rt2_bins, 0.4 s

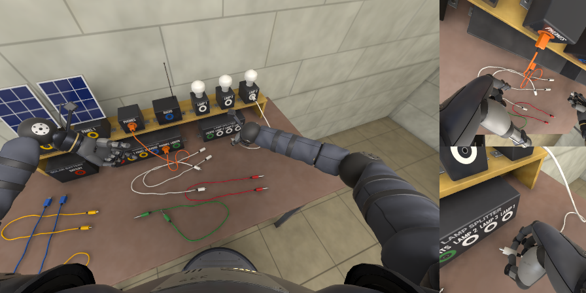R 622 -72 34, 10 46 -88, 75 -62 -24, 1, tips 18 35 106, 20 56 108, 7 45 63, -10 43 56, -22 41 51. L 458 304 185, -1 -97 -26, -24 -25 94, 71, tips 15 12 123, 15 -104 124, 6 -44 74, -10 -40 66, -21 -39 60. Base. Head 0 53. Camera 125 0 655, 61 0 -80, 0 -100 0

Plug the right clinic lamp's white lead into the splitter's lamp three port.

0 134 132 124 135 137 73 255 128 128 128 128 128 128 128 128 128 128 128 128 128 128 128 128 128 128 128 128 128 66 128 128 128 128 128 128 128 128 128 128 128 128 128 128 128 128 128 128 128 128
